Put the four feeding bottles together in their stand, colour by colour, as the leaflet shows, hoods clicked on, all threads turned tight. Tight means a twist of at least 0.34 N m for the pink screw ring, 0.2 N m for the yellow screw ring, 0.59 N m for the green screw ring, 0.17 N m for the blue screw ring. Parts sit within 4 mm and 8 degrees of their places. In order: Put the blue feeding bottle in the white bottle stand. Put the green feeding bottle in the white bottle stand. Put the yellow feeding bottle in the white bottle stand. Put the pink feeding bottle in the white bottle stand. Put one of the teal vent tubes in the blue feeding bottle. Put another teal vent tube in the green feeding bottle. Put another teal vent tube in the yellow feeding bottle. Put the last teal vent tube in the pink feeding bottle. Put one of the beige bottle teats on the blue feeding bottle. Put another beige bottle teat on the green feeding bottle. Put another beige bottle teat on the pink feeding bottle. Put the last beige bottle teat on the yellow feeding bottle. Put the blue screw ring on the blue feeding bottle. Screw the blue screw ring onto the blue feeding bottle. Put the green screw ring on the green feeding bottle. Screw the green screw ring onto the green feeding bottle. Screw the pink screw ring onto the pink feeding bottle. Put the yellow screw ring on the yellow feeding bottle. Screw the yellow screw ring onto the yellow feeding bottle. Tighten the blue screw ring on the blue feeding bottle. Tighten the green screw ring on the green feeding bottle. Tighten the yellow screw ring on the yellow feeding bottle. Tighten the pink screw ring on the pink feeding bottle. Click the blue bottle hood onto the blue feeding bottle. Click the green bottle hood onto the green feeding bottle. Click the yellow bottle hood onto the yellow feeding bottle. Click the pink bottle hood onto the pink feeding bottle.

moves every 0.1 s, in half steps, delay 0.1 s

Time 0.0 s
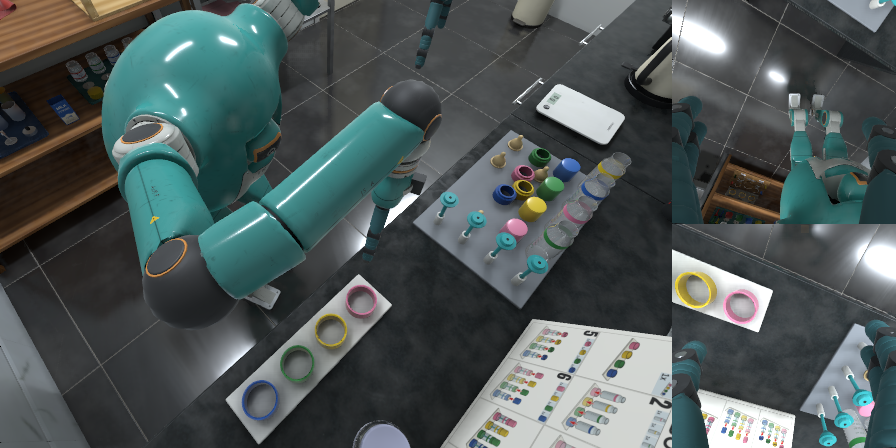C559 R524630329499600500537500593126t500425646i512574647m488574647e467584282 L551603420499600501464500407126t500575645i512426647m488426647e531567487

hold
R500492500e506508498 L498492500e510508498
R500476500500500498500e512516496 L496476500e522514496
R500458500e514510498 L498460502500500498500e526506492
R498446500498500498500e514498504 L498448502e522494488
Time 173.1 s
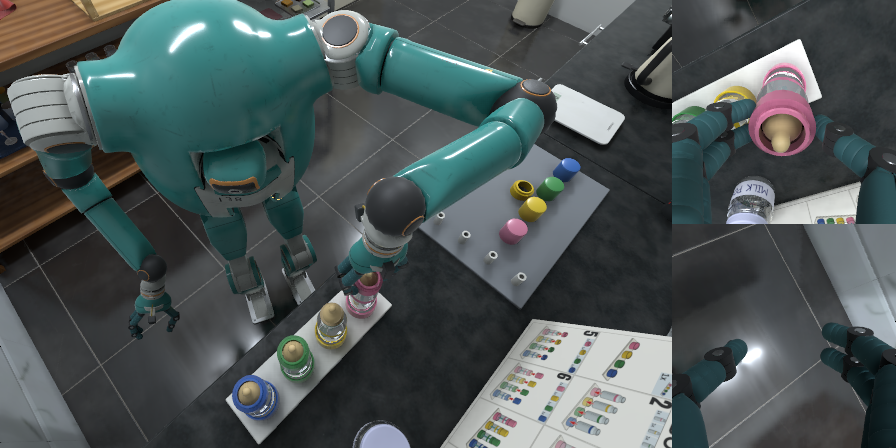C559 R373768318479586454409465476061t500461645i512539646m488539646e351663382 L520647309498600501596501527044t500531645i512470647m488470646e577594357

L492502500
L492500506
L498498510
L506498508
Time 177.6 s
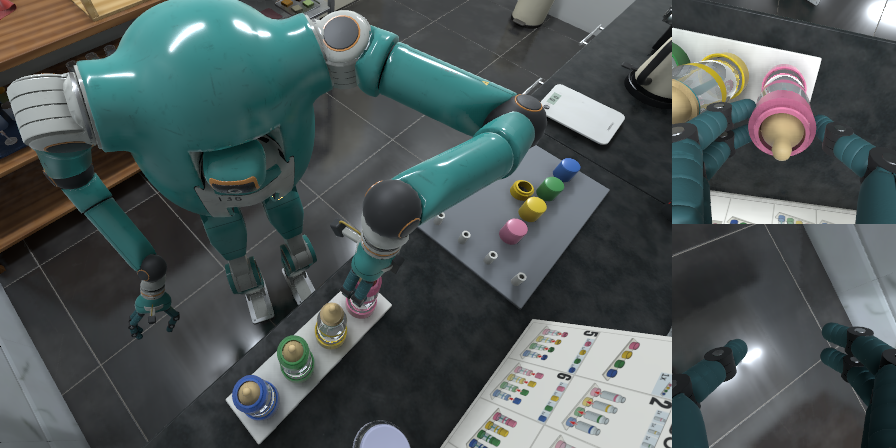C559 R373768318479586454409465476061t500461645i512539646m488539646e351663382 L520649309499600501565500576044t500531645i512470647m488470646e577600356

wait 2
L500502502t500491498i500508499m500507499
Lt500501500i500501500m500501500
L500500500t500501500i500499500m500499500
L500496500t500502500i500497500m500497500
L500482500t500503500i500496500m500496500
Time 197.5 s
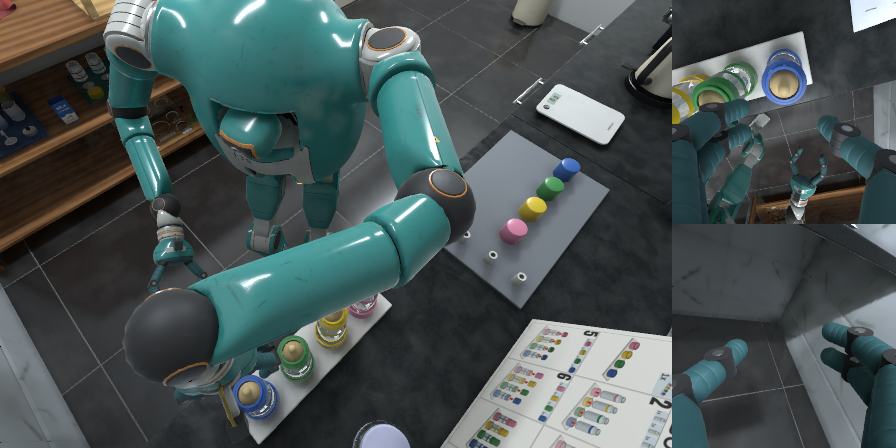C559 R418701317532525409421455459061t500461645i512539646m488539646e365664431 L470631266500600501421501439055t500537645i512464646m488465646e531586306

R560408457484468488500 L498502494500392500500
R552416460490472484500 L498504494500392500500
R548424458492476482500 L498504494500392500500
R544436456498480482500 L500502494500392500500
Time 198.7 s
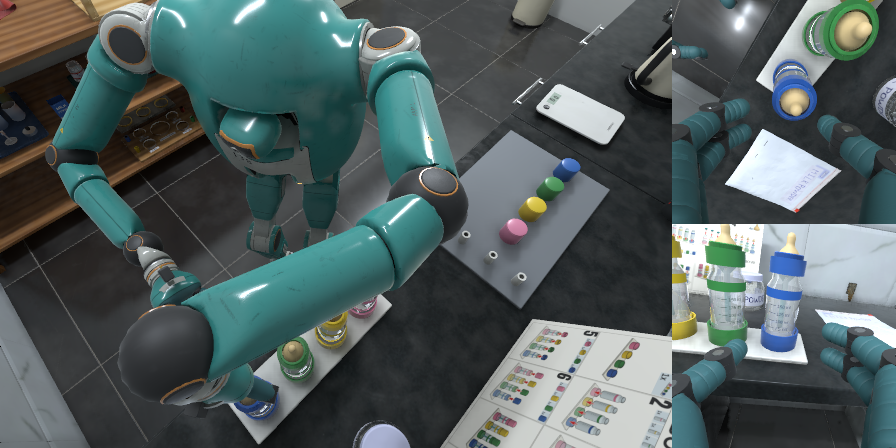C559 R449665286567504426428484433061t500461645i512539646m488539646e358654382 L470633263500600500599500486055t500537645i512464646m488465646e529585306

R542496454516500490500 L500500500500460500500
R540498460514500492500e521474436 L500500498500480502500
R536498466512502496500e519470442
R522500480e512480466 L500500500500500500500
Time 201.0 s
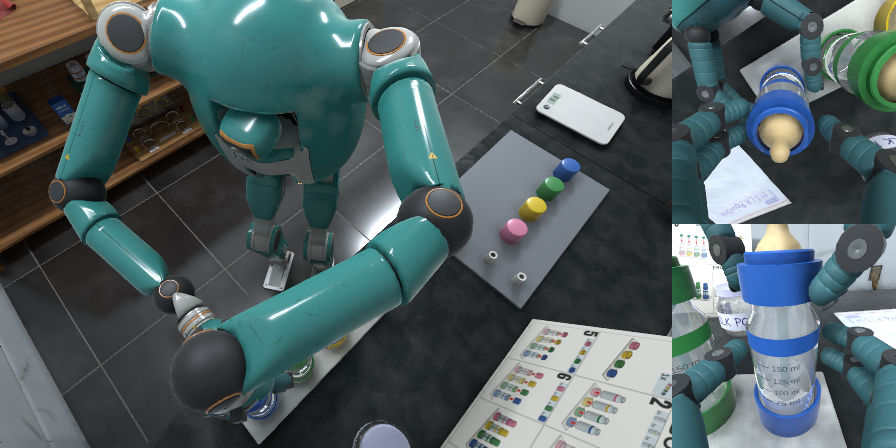C559 R470665264569509428428500431061t500461645i512539646m488539646e375648355 L473649262500600500598500521055t500537645i512464646m488465646e534593305

hold
Rt500505500i500495500m500495500 Lt500495500i500505500m500505500
hold
Rt500505500i500495500m500495500 Lt500495500i500505500m500505500
Rt500505500i500495500m500495500 Lt500495500i500505500m500505500
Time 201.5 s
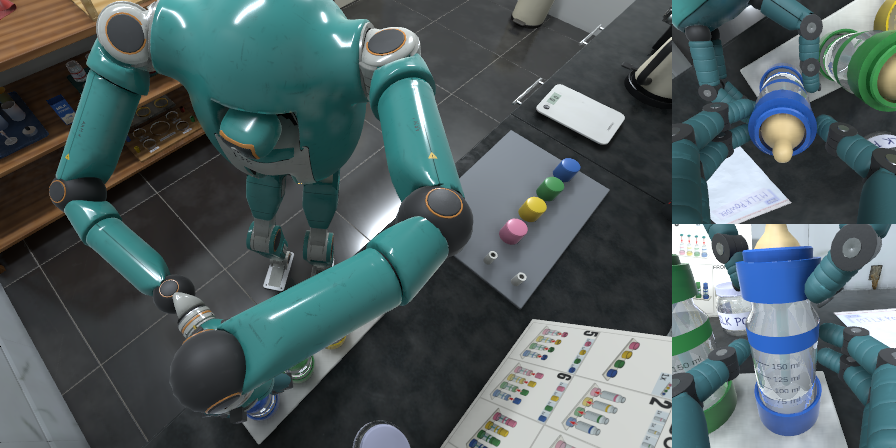C559 R470665264569509428428500431053t500464646i512535646m488535646e375648355 L473649262500600500598500521048t500533645i512468646m488468646e534593305

Rt500505500i500495500m500495500 Lt500494499
Rt500501499i500500501m500500501 Lt500482495i500513497m500513497
Rt500513497i500491499m500491499 Lt500470489i500523493m500522493
Rt500526492i500481495m500481495 Lt500468487i500525492m500525492
Rt500533487i500473492m500474492 Lt500467487i500527492m500527492
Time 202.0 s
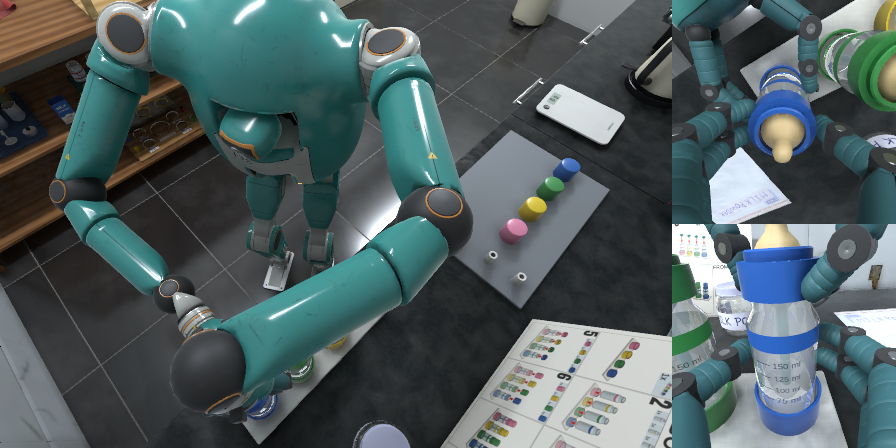C559 R470665264569509428428500431049t500467645i512533647m488533647e375648355 L473649262500600500598500521044t500530645i512470646m488470646e534593305

Ri500474492
Rt500533487i500473492m500473492
hold
hold
L500500500500528500500t500473491i500522494m500522494
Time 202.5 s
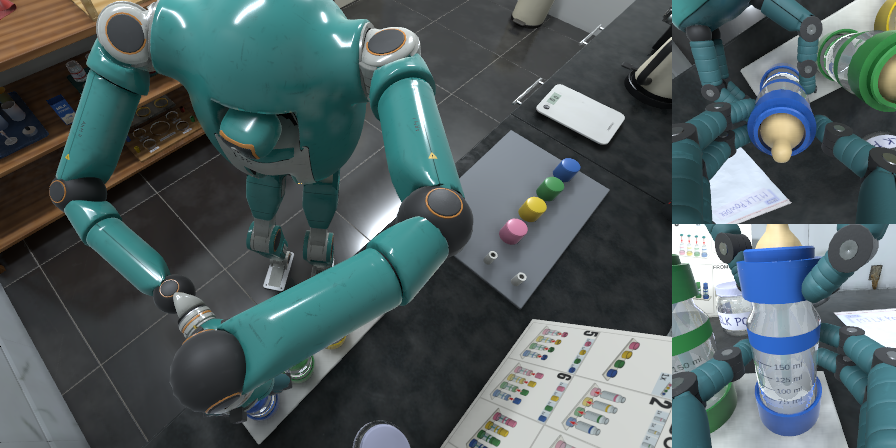C559 R470665264569509428428500431046t500469645i512532646m488532646e375648355 L473649262500600500598500521043t500530645i512470646m488470646e534593305

L500500500498562500500t500478493i500518495m500518495
L500500500498588500500t500482495i500515496m500515496
L500500498500604498500t500484496i500513497m500513497
L500500498500612498500t500486497i500512498m500512498
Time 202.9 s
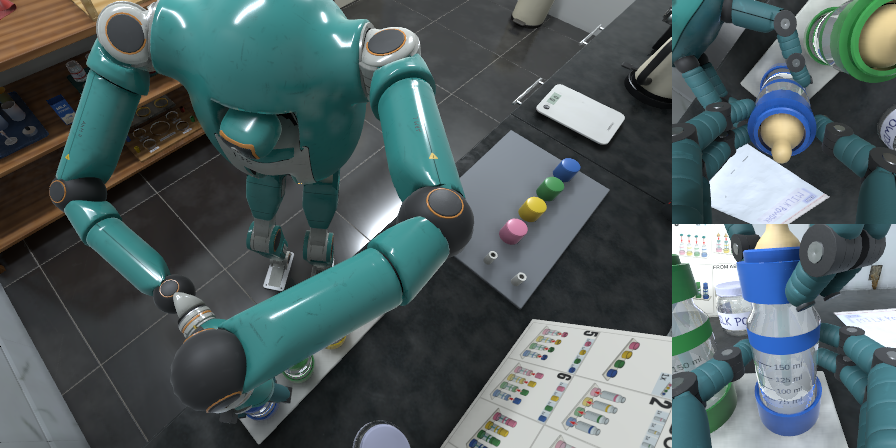C559 R470665264569509428428500431046t500469645i512532646m488532646e375648355 L473649262499600500598500480044t500530645i512469646m488470646e534594305

L500500500498616500500t500487497m500511498
L500500500498616500500t500488497i500511498
L498502500498616500500i500510498m500510498
R498500500 L498502498498614500500t500489498
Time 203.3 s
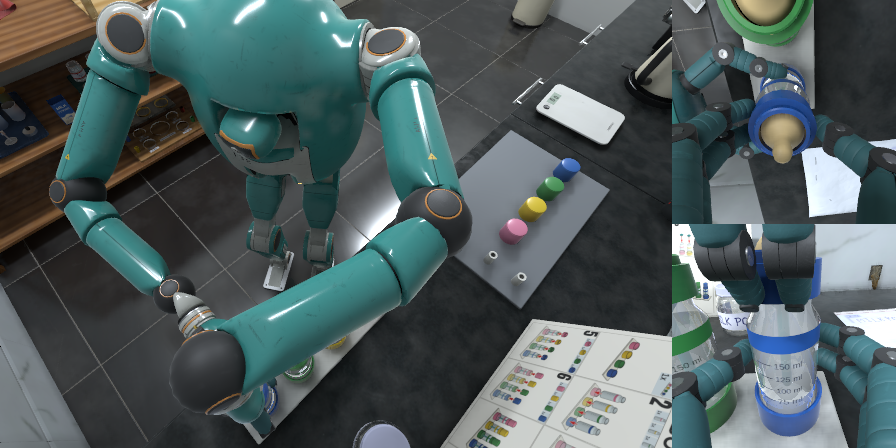C559 R470665264569509428428500431046t500469645i512532646m488532646e375648355 L473649262500600500548500412044t500531645i512469647m488470647e534594305

L498500500498614498500
L500500500498614498500i500509498m500509498
L500502500500616500500
L500502500500616500500
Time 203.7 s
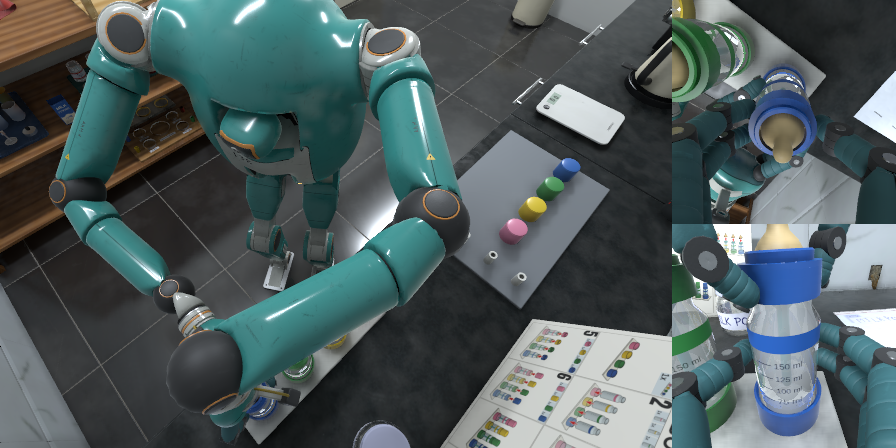C559 R470665264569509428428500431046t500469645i512532646m488532646e375648355 L473649262500600500465500406045t500531646i512469647m488470647e533594305

L498500502498616500500
L498500502498616500500
L500502500498614500500
L500502500498614500500
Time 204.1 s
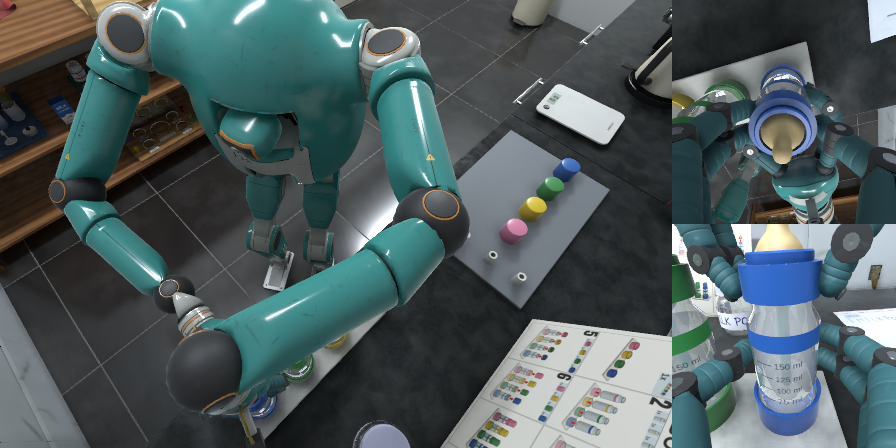C559 R470665264569509428428500431046t500469645i512532646m488532646e375648355 L472649262500600500405500467045t500531646i512469646m488470647e533594305

L500500502500616500500
L502500502500616500500
L500500502498616500500
L500500500498616500500
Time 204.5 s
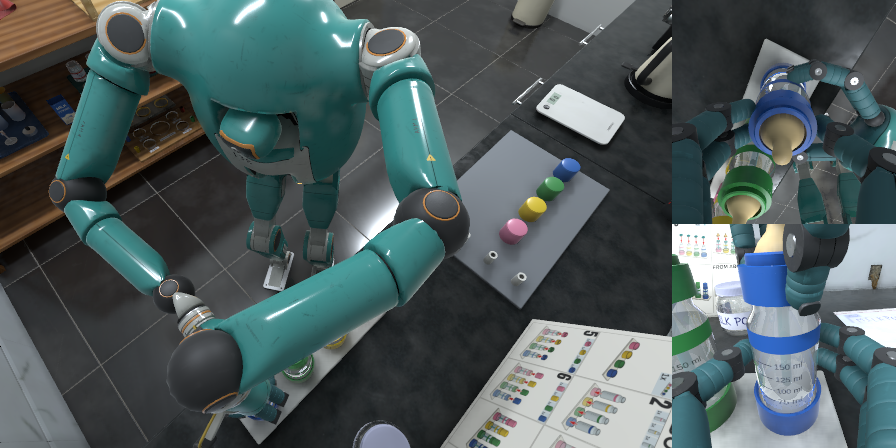C559 R470665264569509428428500431046t500469645i512532646m488532646e375648355 L473649263500600500414500551045t500531646i512470646m488470647e533594305

L502500500500614500500
L502500500500614500500
L502502500498614500500
L502502500498614500500
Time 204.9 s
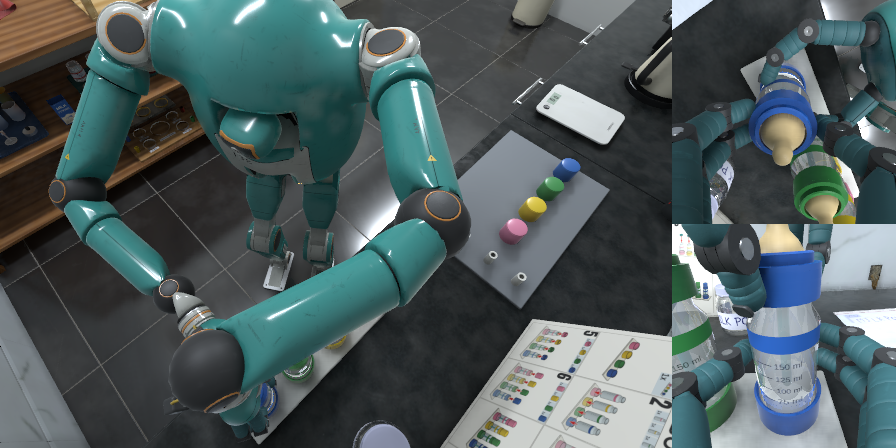C559 R470665264569509428428500431046t500469645i512532646m488532646e375648355 L473649263500600500484500599045t500531646i512469646m488470646e533595305

L502500500498612500500
L500500500500596500500
L500500500500574498500
L500500500500542500500
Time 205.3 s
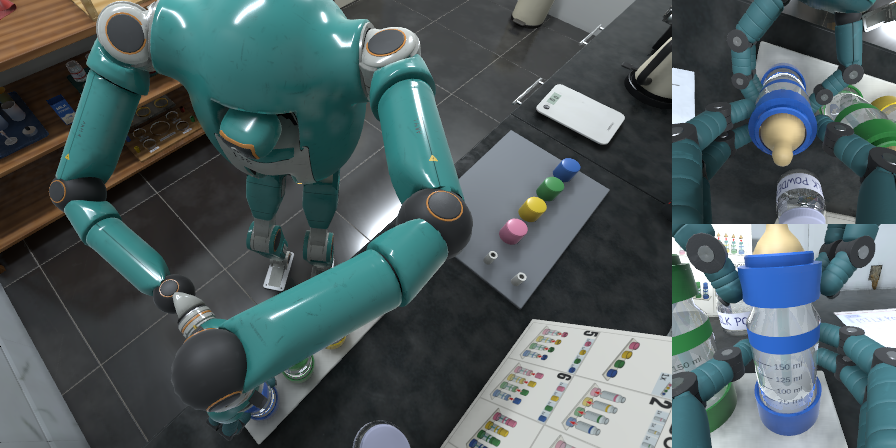C559 R470665264569509428428500431046t500469645i512532646m488532646e375648355 L473649263500600500560500580045t500531646i512469646m488470646e534595305

L500500500500514500500
hold
hold
L500500500500498500500t500495499i500504499m500504499
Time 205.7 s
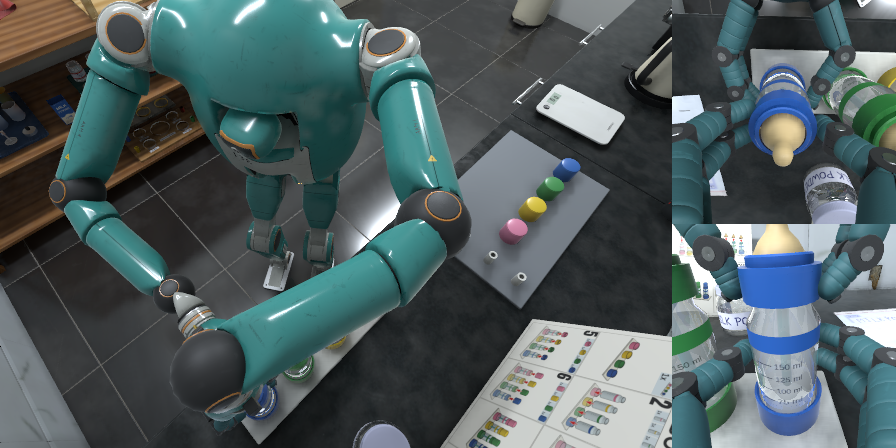C559 R470665264569509428428500431046t500469645i512532646m488532646e375648355 L473649263500600500574500567045t500531646i512469646m488470646e534595305

L500500500500496500500t500501500i500501500m500501500
L500500500500494500500t500502500i500499500m500499500
Rt500532488i500472491 L500500500500488500500t500503500i500497500m500497500
L500500502500466500500i500497500m500497500
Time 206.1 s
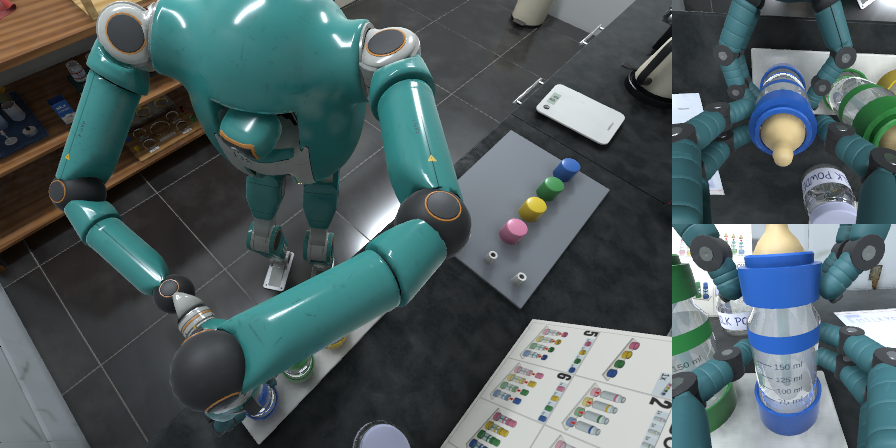C559 R470665264569509428428500431046t500469645i512532646m488532646e375648355 L473649262500600500572500569048t500533646i512468647m488469647e534595305

L500500502500442500500t500502500
L500500500500418500500
L498500500500402500500
L498500500502394500500
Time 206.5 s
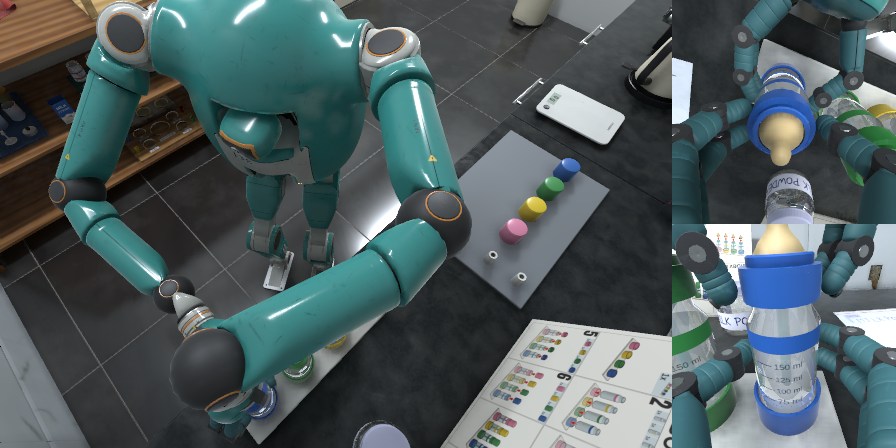C559 R470665264569509428428500431046t500469645i512532646m488532646e375648355 L473649263500600500538500593052t500535646i512466647m488466647e534595305

L498500500502392502500
L498500500500392500500
L500500500500392500500
L498500500500390500500
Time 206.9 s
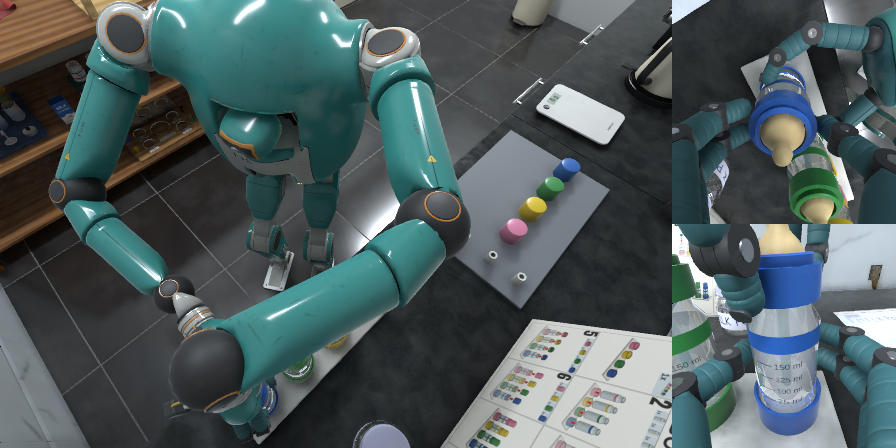C559 R470665264569509428428500431046t500469645i512532646m488532646e375648355 L473650263500600500459500591053t500535646i512466647m488466647e533595305

L500500498502394500500
L500500498502410500500
L500500498500430500500
L500500500500460500500
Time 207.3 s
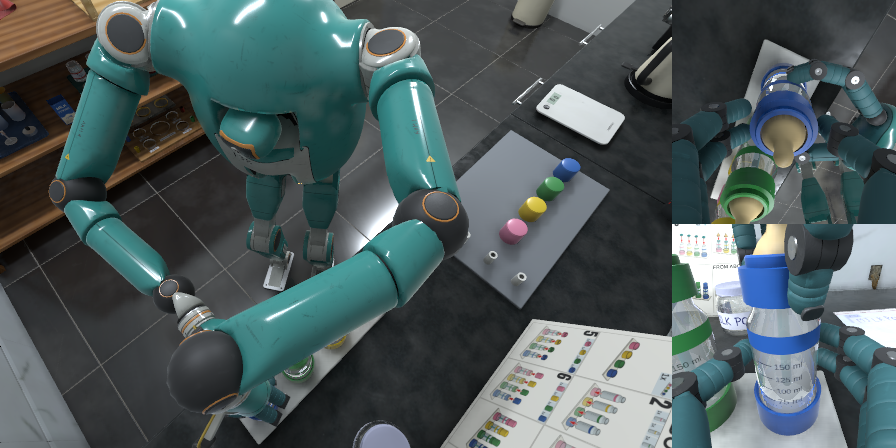C559 R470665264569509428428500431046t500469645i512532646m488532646e375648355 L473650262500600500407500537053t500535646i512466647m488466647e533595305

hold
hold
Lt500496500i500504500m500504500
Lt500495500i500505500m500505500
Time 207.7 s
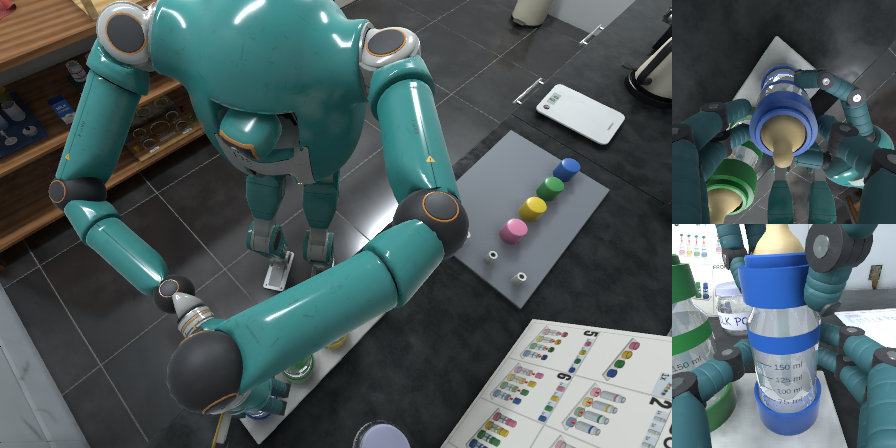C559 R470665264569509428428500431046t500469645i512532646m488532646e375648355 L473650262500600500402500520051t500535646i512466647m488467647e533595305

Lt500495500i500505500m500505500
Lt500500499i500505500m500501500
Lt500493498i500505499m500505499
Lt500485496i500509498m500511498
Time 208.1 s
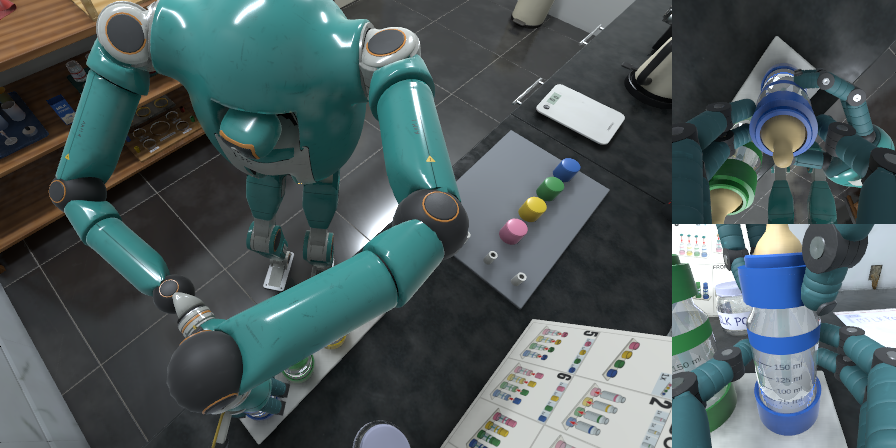C559 R470665264569509428428500431046t500469645i512532646m488532646e375648355 L473650262500600500402500520047t500533645i512470647m488469647e533595305

L498500500500502500500t500479494i500514496m500515496
L498500500500518500500
L500500500498538500500i500515496m500515496
L500500502498556500500t500480495
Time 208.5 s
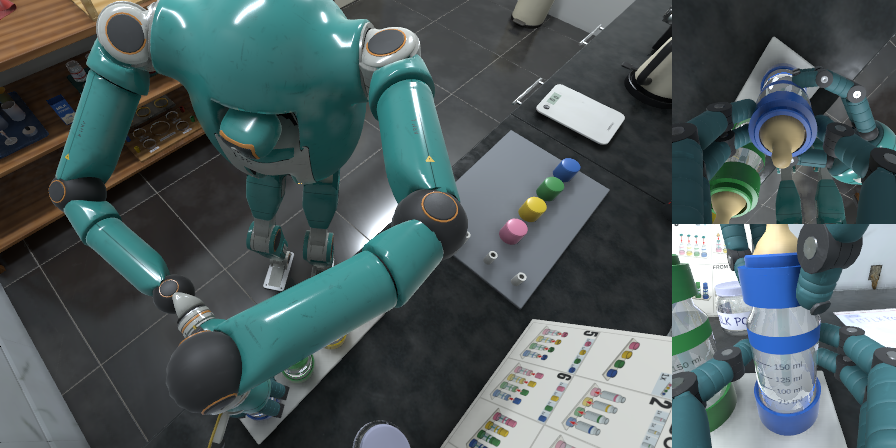C559 R470665264569509428428500431046t500469645i512532646m488532646e375648355 L472650262500600500404500529044t500531645i512470646m488470646e533595305

L502500502500568500500
L502500500500572500500
L500500500500570500500
L500500500500560500500
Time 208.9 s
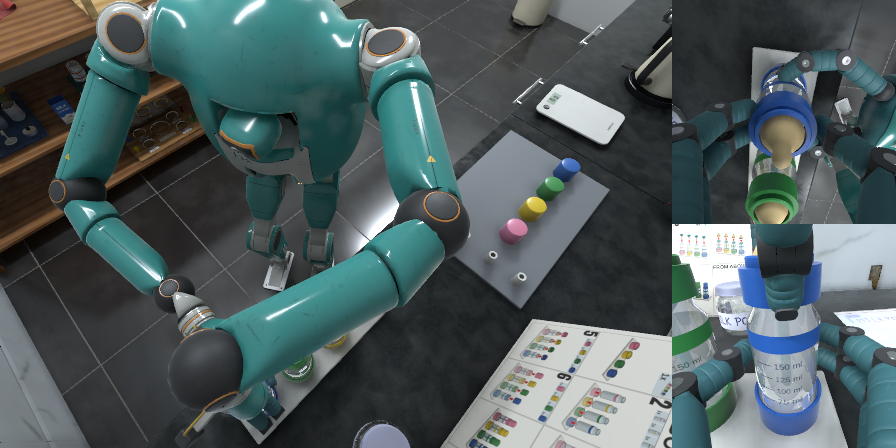C559 R470665264569509428428500431046t500469645i512532646m488532646e375648355 L473650263500600500431500572044t500531645i512470646m488470646e533595305

L500500500500550500500
L500500502500542500500
L500500502500536500500
L502500500500530500500
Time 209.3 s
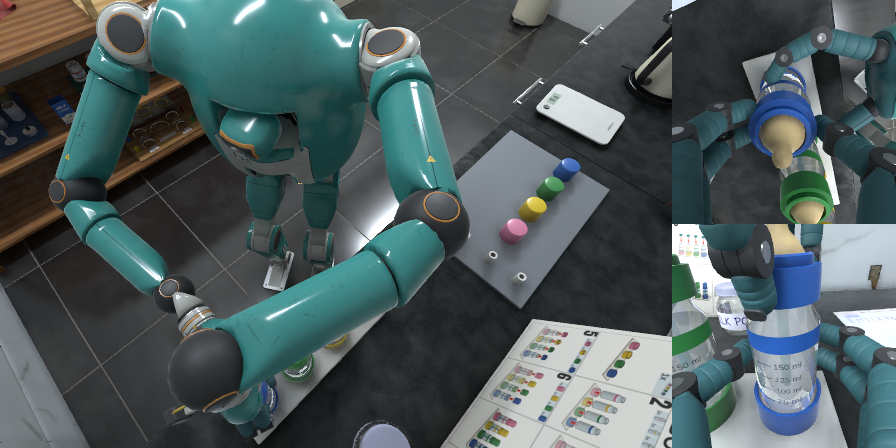C559 R470665264569509428428500431046t500469645i512532646m488532646e375648355 L473650263500600500461500592044t500531645i512470646m488470646e533595305

L502500500500522500500
L500500500500512500500
hold
hold
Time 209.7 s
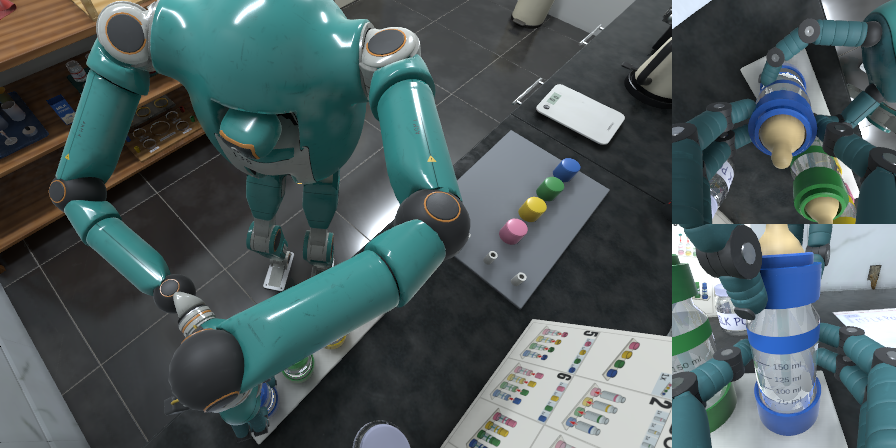C559 R470665264568509428427500431046t500469645i512532646m488532646e375648355 L473650263500600500473500596044t500531645i512470646m488470646e533595305

Rt500524493i500479494m500479494 L500498500t500485496i500511497m500511497
R498500502t500509499i500493499m500493499 Lt500495499i500504499m500504499
Rt500499500i500501500m500501500 L500496500t500501500i500499500m500499500
R496500504t500499499i500502500m500503500 L500496500500498500500t500502500i500498500m500498500
R488500512t500498499i500503500m500503500 L500494500500488500500t500503500i500497500m500497500
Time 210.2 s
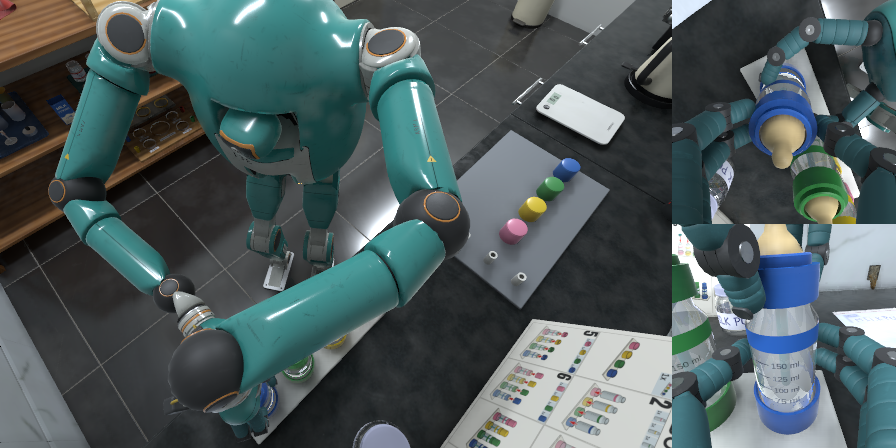C559 R470665264569509428427500431050t500466646i512533646m488533646e375648356 L473649263500600500473500596047t500533645i512469646m488469646e533595305

R478500522t500497499i500504500m500504500 L500492500500474500500t500503500i500496500m500496500
R468500536t500495500i500505500m500504500 L500488500500448500500t500503500
R466500548500498500500i500503500 L500484500500424500500
R492500550 L500476500500408500500
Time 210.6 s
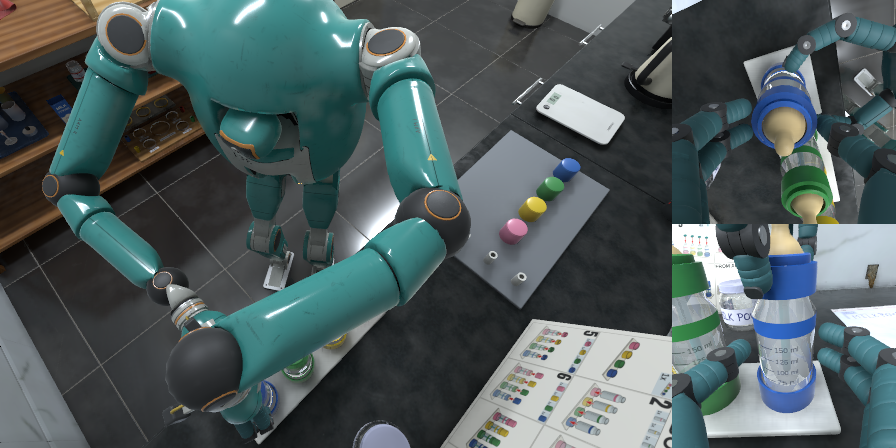C559 R464665270569509428428500431058t500462645i512538646m488537646e367648361 L473647263500600500446500584054t500536645i512465646m488465646e533593305

R526498548 L500470500502400502500m500499500
R554500552 L502464500502396502500e500474502
R568500555 L502460500502394500500
R554500544 L500458502502394500500
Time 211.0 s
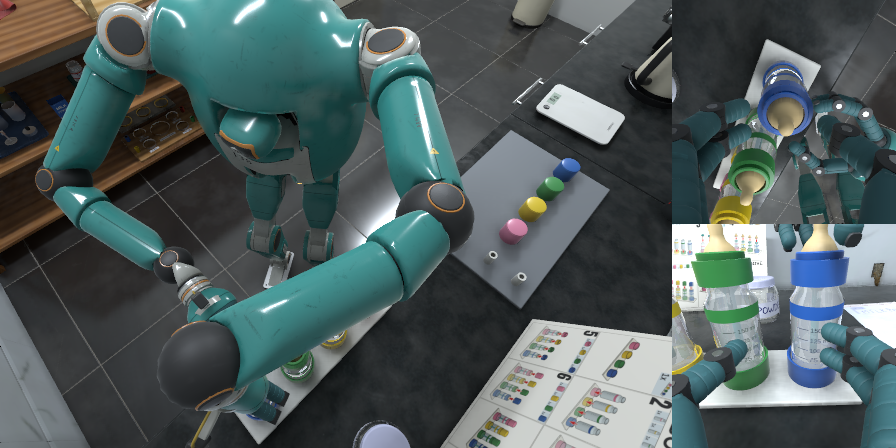C559 R469665280569509428428500430060t500461645i512538646m488538646e367648362 L473641263499600500406499533055t500537645i512465646m488465646e533590305

R534502530500498500500 L500462502502394500500
R516500514 L502466502500394500500
L506472504500394500500
L510480508502394500500
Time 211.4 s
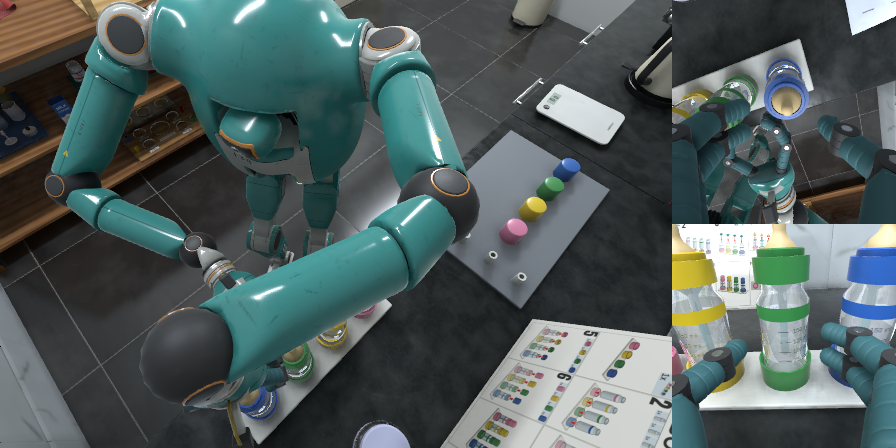C559 R477665287570509429429500430060t500461645i512538646m488538646e370650361 L473633263499600500411499454055t500537645i512465646m488464646e533585306

Rt500500501 L514488514502396500500
L520494518502396500500
L526498522502394500500
L532502528502392500500
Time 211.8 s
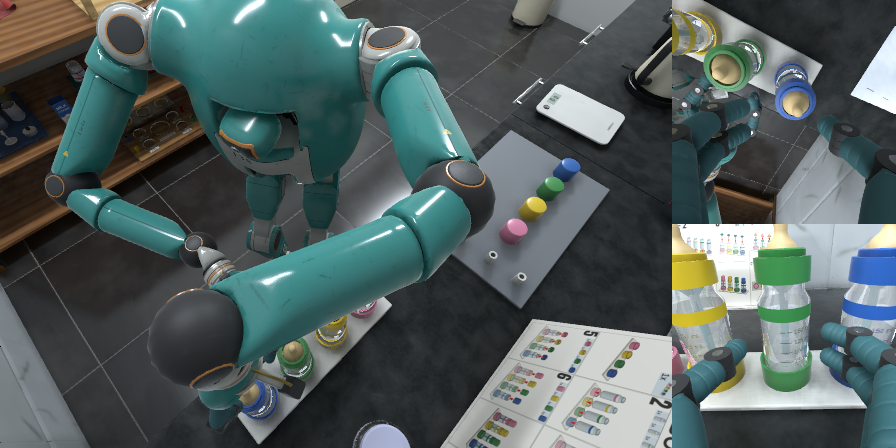C559 R478665287570509429429500430061t500460646i512538646m488538646e370649361 L476630266500600500470499405055t500537645i512465646m488464646e537583307

L534504530502394500500
L534508530502394500500
L530512528502392500500e542492512
L524516522502394502500
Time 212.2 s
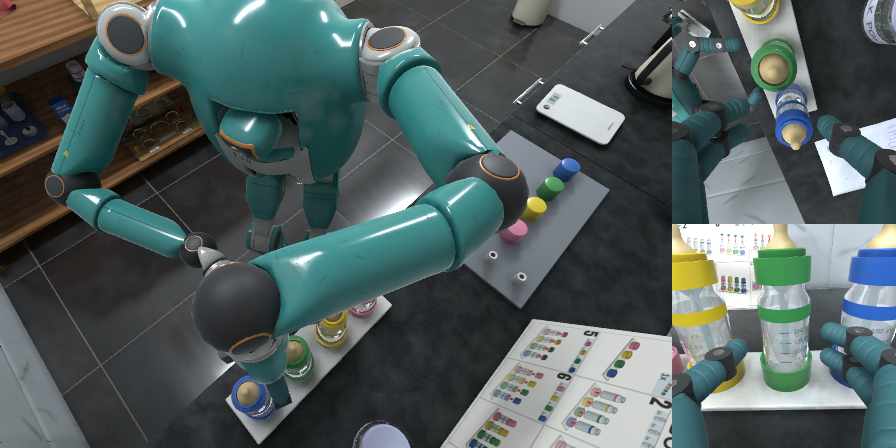C559 R478665287570509429429500430060t500461646i512538646m488538646e370649361 L483631272500600499548499413055t500537645i512465646m488464646e547582309

L520516518502396502500
L514516512502402500500
L510514508502414500500
L506510506502438500500
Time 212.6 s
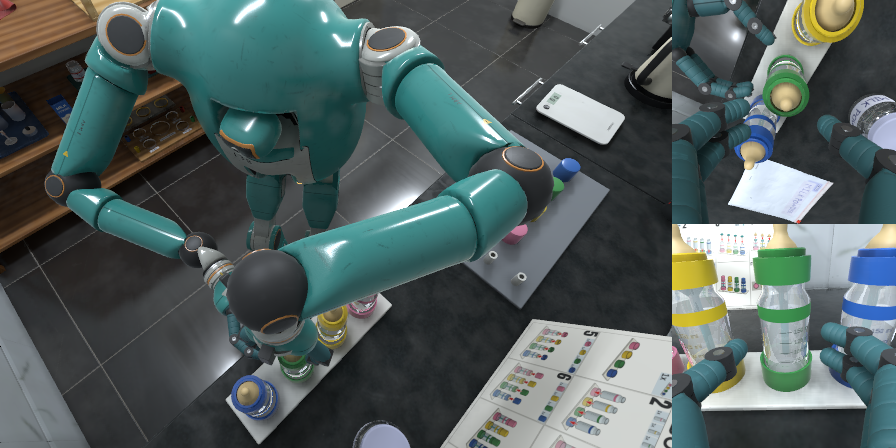C559 R478665287570509429429500430060t500461646i512538646m488538646e370649361 L488634276500600499596500472055t500537645i512465646m488464646e554582311

L504506504502462500500
L502502502500482500500
L502500500500494500500
hold
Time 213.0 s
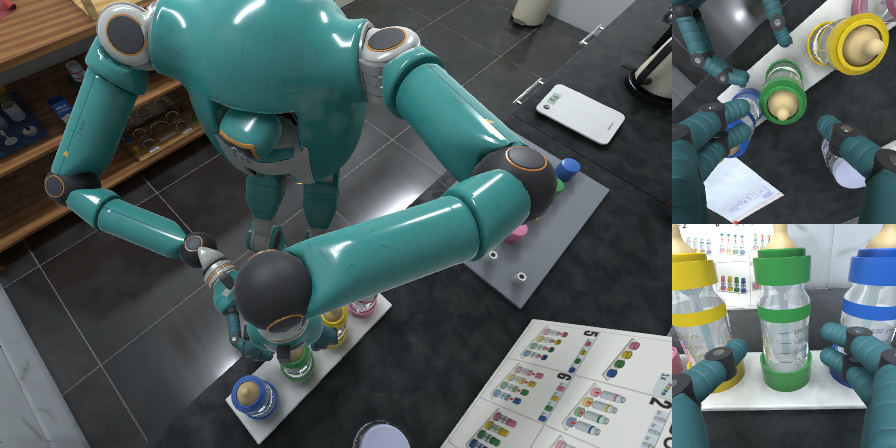C559 R478665287570509429429500430060t500461646i512538646m488538646e370649361 L489636277500600500600500505055t500537645i512465646m488464646e555582311

hold
R510500490 L500514500
R520500480500502500500 L500530500
R530500470 L500548500
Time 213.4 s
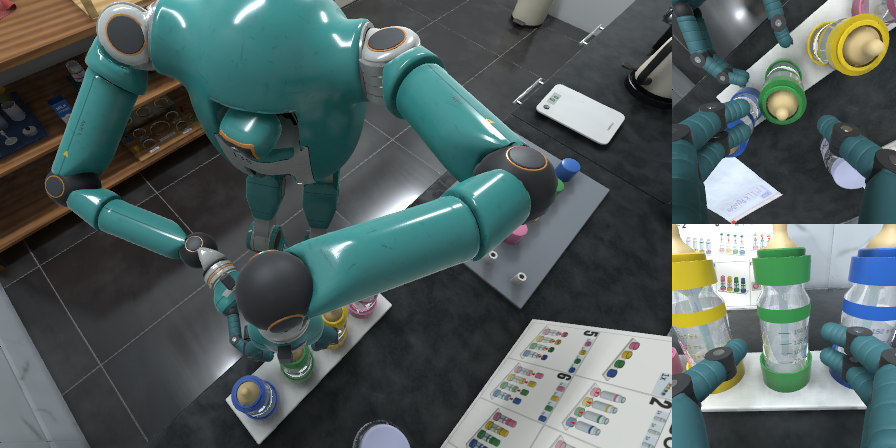C559 R479665286570508429429500430060t500461646i512538646m488538646e372650359 L489638277500600500600500505055t500537645i512465646m488464646e555583311

R536500464500502500500 L500556500
R530500470 L500548500
R518500482500502500500 L500530502
R508500492 L500512502
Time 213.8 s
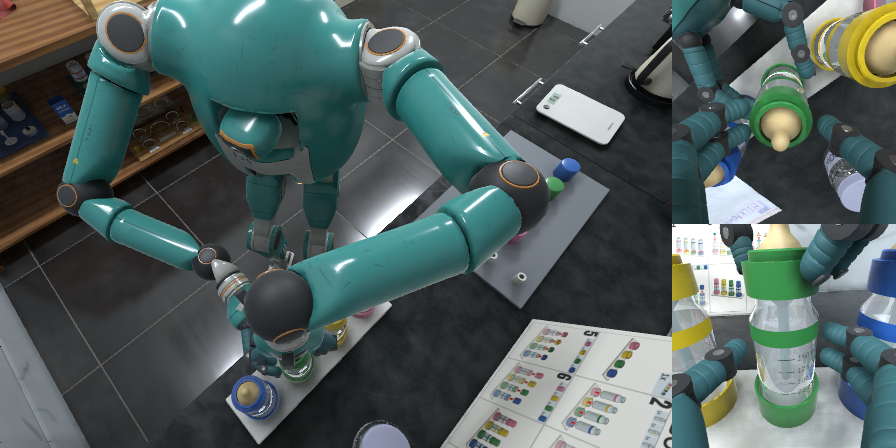C559 R485665280569508428428500431060t500461646i512538646m488538646e379650355 L489647277500600500600500505055t500537645i512465646m488464646e555587310

hold
hold
hold
Rt500505500i500495501m500495501 Lt500495500i500505500m500505500
hold
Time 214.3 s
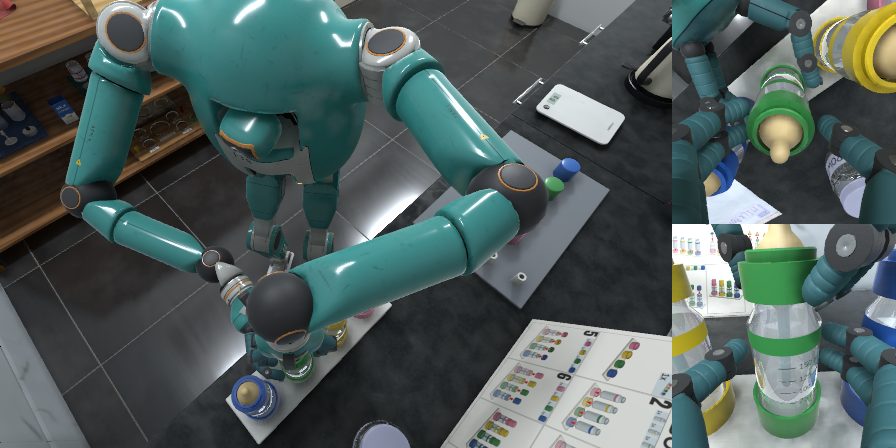C559 R486665279568508428427500431060t500461646i512538646m488538646e380650354 L489649278500600500600500505055t500537645i512465646m488465646e555588310

Rt500505500i500495500m500495500 Lt500495500i500505500m500505500
Rt500505500i500495500m500495500 Lt500495500i500505500m500505500
Rt500506500i500494500m500494500 Lt500495499
Rt500506498i500495499m500495499 Lt500482495i500513497m500513497
Rt500519494i500486496m500486496 Lt500470489i500522494m500522494
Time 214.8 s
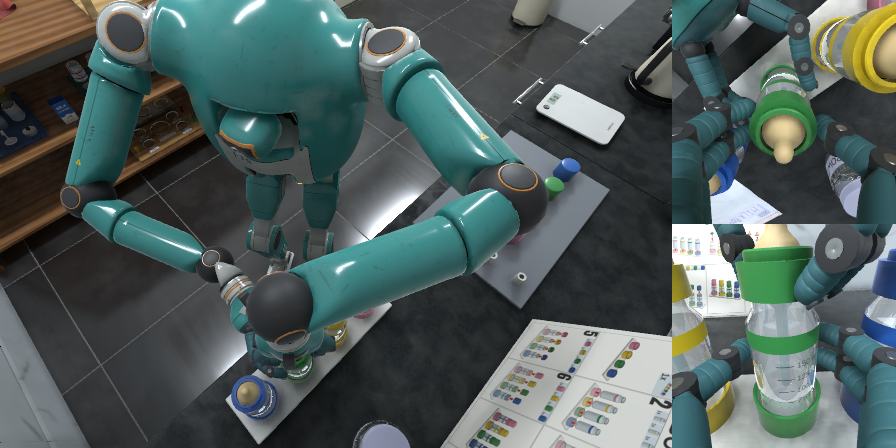C559 R486665279568508428427500431049t500466646i512533647m488533647e380650354 L489649278500600500600500505046t500532646i512469647m488469647e555588310

R500500500t500531489i500477493m500477493 Lt500467487i500525492m500525492
Rt500534487i500474492m500474492 Lt500467486i500527491m500527491
Rt500534487i500473492m500474492
Lt500468487
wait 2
L500500498500528500500t500473491i500522494m500522494
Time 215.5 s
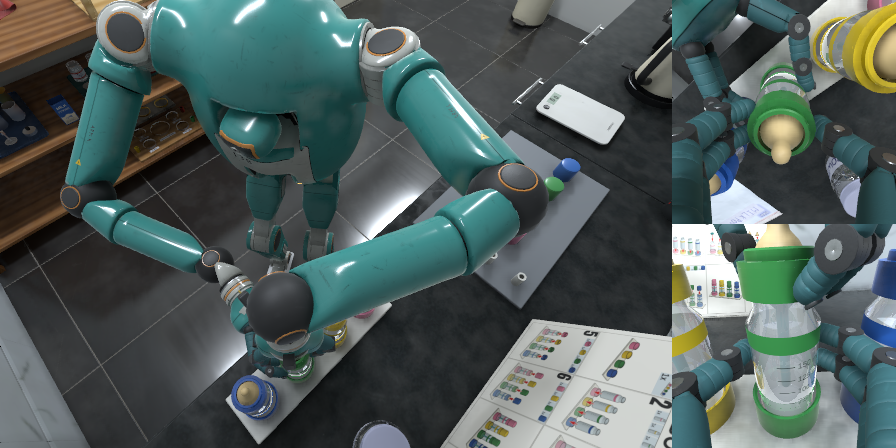C559 R486665278569508428427500431046t500468645i512532646m488532646e380650354 L489649278500600500600500505043t500529645i512470646m488470646e556588310

L500500498498560500500t500479493i500518495m500518495
R500500500 L500500498498588500500t500482495i500516496m500515496
L500500500498606498500t500484496i500514497m500514497e498498500
L498502500498614498500t500486497i500512498m500512498
